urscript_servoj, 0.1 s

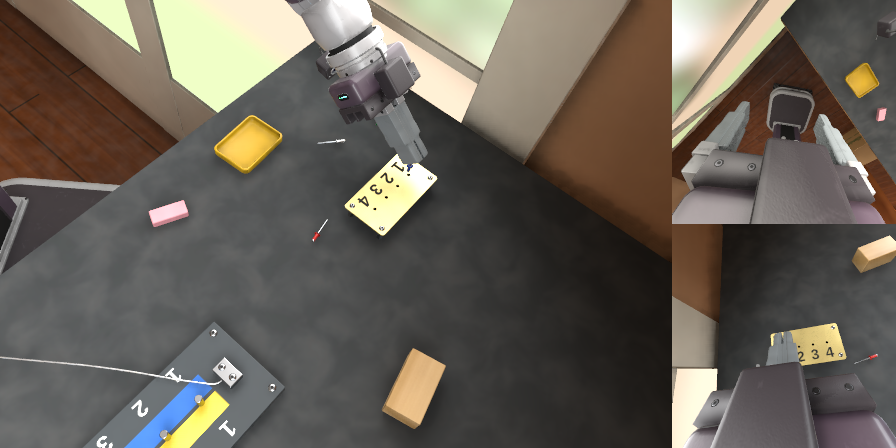R joints -19 75 23 29 -64 44 102, 707 -117 872, 58 -47 -67, -62 -78 1, 1. L joints -9 26 17 99 0 39 9, 456 128 991, 0 0 -100, 0 -100 0, 94. Torso joints 745. Camera 588 -531 1405, 5 49 -87, 100 4 8
servoj([-0.3281, 1.3014, 0.3954, 0.5082, -1.1199, 0.7717, 1.7826]) # right
rq_move(252) # right
servoj([-0.1540, 0.4455, 0.2984, 1.7192, -0.0021, 0.6777, 0.1553]) # left
rq_move(0) # left
set_torso([0.745])

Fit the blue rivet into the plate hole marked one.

servoj([-0.3320, 1.3343, 0.3714, 0.4880, -1.1144, 0.7748, 1.7746]) # right
rq_move(254) # right
servoj([-0.1536, 0.4457, 0.2983, 1.7191, -0.0012, 0.6782, 0.1543]) # left
